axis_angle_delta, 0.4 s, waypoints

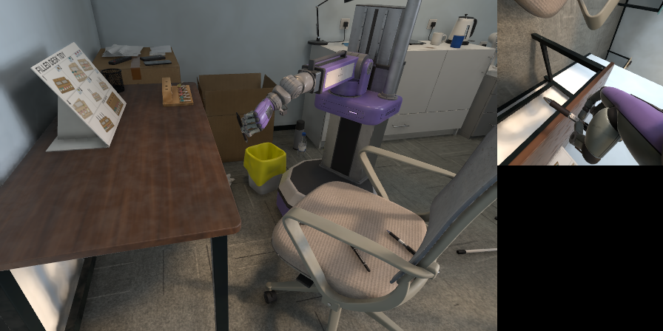R 732 -20 802, 59 -72 -37, 66 69 -30, 0, tips 19 37 104, 20 56 105, 7 32 70, -8 28 64, -17 31 56. Base. Camera 1380 673 1229, -61 -60 -52, -71 70 3

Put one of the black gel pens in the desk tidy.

position: 2.3 -11.5 8.8; rotation: -0.06 -0.97 -0.23 22.1; thumb: 0.1 0.9 -0.7; index: 0.0 -0.8 -0.4; middle: 0.0 -0.1 0.1; ring: 0.0 0.0 -0.1; little: 0.1 0.0 0.1
base: 0.0 0.0 0.0
